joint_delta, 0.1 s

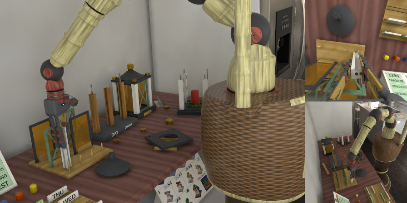R joints -31 45 27 65 0 42 18, 632 360 128, 0 0 -100, -21 98 0, 22. Torso joints 424. Base. Camera -476 1175 697, 60 -74 -31, -79 -61 -7

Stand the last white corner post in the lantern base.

R500471495515500519500488 B500500500
